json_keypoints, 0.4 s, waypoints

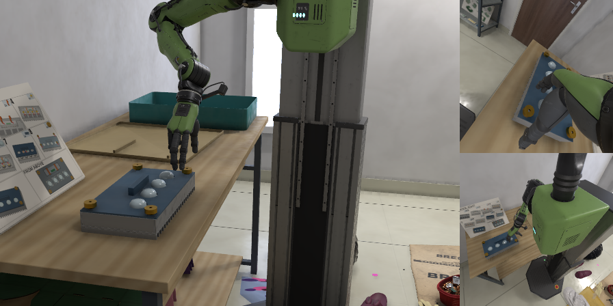R 226 -275 96, -8 -2 -100, 99 9 -8, 96, tips 15 -12 123, 24 106 124, 6 106 125, -10 40 66. Base. Camera 1295 256 461, -89 -35 -28, -36 93 2
{"arm": {"points": [234.9, -273.3, 216.1, 168.2, -280.5, 100.9, 283.4, -270.4, 92.1], "thumb": [14.8, -12.4, 122.9], "index": [23.7, 106.1, 124.0], "middle": [6.3, 106.4, 125.3], "ring": [-9.8, 40.3, 66.0]}, "base": [0.0, 0.0, 0.000]}

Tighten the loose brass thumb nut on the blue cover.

{"arm": {"points": [235.1, -273.4, 241.3, 168.7, -280.4, 125.9, 284.0, -270.3, 117.3], "thumb": [14.9, -11.8, 122.6], "index": [23.5, 105.7, 123.7], "middle": [6.2, 106.7, 125.3], "ring": [-9.8, 40.1, 65.3]}}
